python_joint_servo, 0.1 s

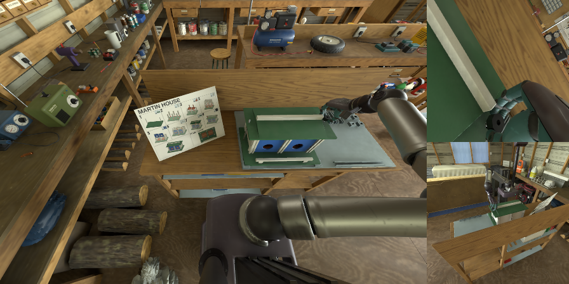R joints 91 58 75 78 -36 49 -52, 502 -405 216, 9 -20 -98, 94 34 1, 22, tips 15 28 124, 24 64 125, 6 65 125, -10 43 56, -22 42 51. Torso joints 715. Base. Head 0 56. Camera 12 150 729, 56 0 -83, 0 -100 0
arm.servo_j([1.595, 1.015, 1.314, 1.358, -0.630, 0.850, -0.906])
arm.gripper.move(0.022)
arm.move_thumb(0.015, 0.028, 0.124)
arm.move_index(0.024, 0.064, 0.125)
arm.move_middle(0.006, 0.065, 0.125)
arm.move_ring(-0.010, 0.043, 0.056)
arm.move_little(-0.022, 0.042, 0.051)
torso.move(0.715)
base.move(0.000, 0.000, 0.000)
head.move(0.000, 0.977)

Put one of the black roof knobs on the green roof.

arm.servo_j([1.590, 0.950, 1.252, 1.420, -0.666, 0.743, -0.720])
arm.gripper.move(0.006)
arm.move_thumb(0.015, 0.040, 0.121)
arm.move_index(0.023, 0.058, 0.124)
arm.move_middle(0.006, 0.059, 0.123)
arm.move_ring(-0.011, 0.043, 0.056)
torso.move(0.714)
